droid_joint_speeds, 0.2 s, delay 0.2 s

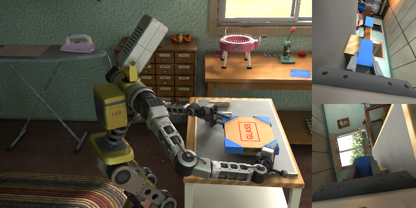R joints -7 67 7 66 -15 55 -11, 486 -529 84, 87 50 0, 0 0 -100, 32. L joints 40 3 -63 87 -145 13 92, 466 -224 84, 42 -91 0, -1 -1 100, 33. Torso joints 322. Base. Camera -549 -1499 975, 39 81 -44, 89 -45 -3

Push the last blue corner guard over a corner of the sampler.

[-0.04, 0.00, 0.03, 0.03, 0.01, -0.02, 0.00, 0.34, 0.00, 0.00, 0.00, 0.00, 0.00, 0.00, 0.00, 0.35, 0.000, 0.000, 0.000, 0.00]
